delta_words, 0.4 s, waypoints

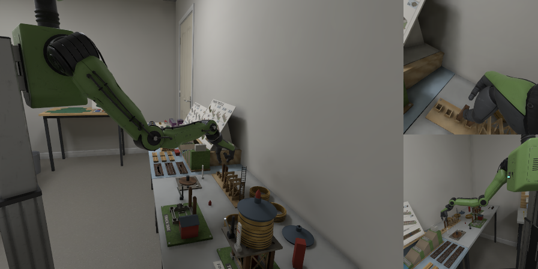R 124 408 1033, -2 99 17, 96 -3 27, 13, tips 15 27 124, 16 67 125, 6 43 74, -10 40 66. Base. Camera 524, 1 26 97, 100 -3 0

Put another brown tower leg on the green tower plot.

R left 1 down 35 near 1 tipaway 1 open 1t500499500i500501500m500501500r500500500 B500500500
